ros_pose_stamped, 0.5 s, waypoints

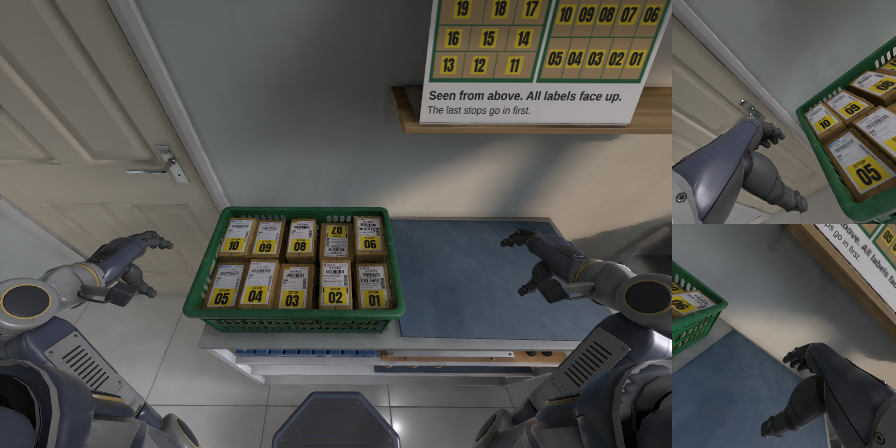R 385 -385 281, 24 0 -97, 97 0 24, 91, tips 15 -6 124, 21 100 126, 4 100 125, -12 100 122, -27 100 104. L 382 382 277, 25 -1 -97, -97 -1 -25, 90, tips 15 6 125, 21 -99 125, 4 -99 125, -13 -99 121, -28 -100 105. Base. Head 0 50. Camera 109 0 749, 64 0 -77, 0 -100 0
right_pose: {position: {x: 0.3846, y: -0.3854, z: 0.2814}, orientation: {x: 0.703, y: 0.700, z: 0.087, w: 0.087}}
right_gripper: {position: 0.0914}
right_thumb: {thumb_x: 0.0147, thumb_y: -0.0064, thumb_z: 0.1241}
right_index: {index_x: 0.0212, index_y: 0.0999, index_z: 0.1255}
right_middle: {middle_x: 0.0038, middle_y: 0.1000, middle_z: 0.1255}
right_ring: {ring_x: -0.0124, ring_y: 0.1004, ring_z: 0.1219}
right_little: {little_x: -0.0275, little_y: 0.1005, little_z: 0.1043}
left_pose: {position: {x: 0.3821, y: 0.3823, z: 0.2770}, orientation: {x: -0.703, y: 0.700, z: -0.092, w: 0.085}}
left_gripper: {position: 0.0900}
left_thumb: {thumb_x: 0.0153, thumb_y: 0.0059, thumb_z: 0.1246}
left_index: {index_x: 0.0209, index_y: -0.0993, index_z: 0.1253}
left_middle: {middle_x: 0.0042, middle_y: -0.0990, middle_z: 0.1251}
left_ring: {ring_x: -0.0125, ring_y: -0.0993, ring_z: 0.1214}
left_little: {little_x: -0.0281, little_y: -0.0995, little_z: 0.1049}
base: {forward: 0.0000, left: 0.0000, turn_left: 0.000}
head: {pan: 0.000, tilt: 0.871}

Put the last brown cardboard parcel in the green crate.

right_pose: {position: {x: 0.3846, y: -0.3840, z: 0.2806}, orientation: {x: 0.703, y: 0.701, z: 0.087, w: 0.087}}
right_thumb: {thumb_x: 0.0148, thumb_y: -0.0064, thumb_z: 0.1242}
right_index: {index_x: 0.0213, index_y: 0.1000, index_z: 0.1255}
right_middle: {middle_x: 0.0039, middle_y: 0.1004, middle_z: 0.1254}
right_ring: {ring_x: -0.0123, ring_y: 0.1006, ring_z: 0.1218}
right_little: {little_x: -0.0275, little_y: 0.1012, little_z: 0.1042}
left_pose: {position: {x: 0.3825, y: 0.3821, z: 0.2769}, orientation: {x: -0.702, y: 0.702, z: -0.091, w: 0.085}}
left_gripper: {position: 0.0904}
left_thumb: {thumb_x: 0.0154, thumb_y: 0.0061, thumb_z: 0.1245}
left_index: {index_x: 0.0207, index_y: -0.0997, index_z: 0.1259}
left_ring: {ring_x: -0.0125, ring_y: -0.0995, ring_z: 0.1214}
left_little: {little_x: -0.0282, little_y: -0.0998, little_z: 0.1049}
base: {forward: 0.0000, left: 0.0004, turn_left: 0.000}
head: {pan: 0.003, tilt: 0.870}
